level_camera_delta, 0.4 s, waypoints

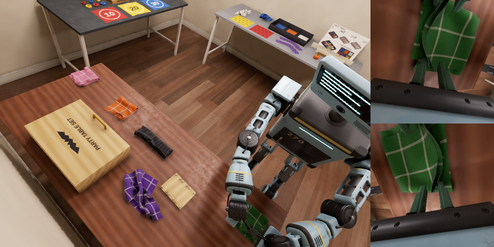R 439 971 260, 37 92 14, -61 35 -71, 24. L 528 970 184, 5 91 40, 60 -35 72, 24. Base. Camera 1005, 15 76 63, 98 -19 0

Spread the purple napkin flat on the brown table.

R496499496499500500500 L497500495499501501500 B500500500
